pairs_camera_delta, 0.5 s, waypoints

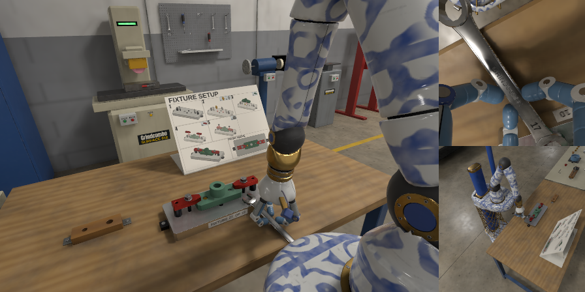R 137 197 618, -2 87 50, -87 -26 41, 19, tips 0 -18 131, 19 10 132, -12 5 132. Base. Camera 449, -4 -91 -41

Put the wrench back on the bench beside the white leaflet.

position x=-1 y=-11 z=-4 rotation rx=-0.5 ry=+0.1 rz=-0.1 grip=-15 thumb thumb_x=+0 thumb_y=+0 thumb_z=+0 index index_x=-6 index_y=-2 index_z=-3 middle middle_x=+5 middle_y=-1 middle_z=-3 | base forward=+0 left=+0 turn_left=+0.0
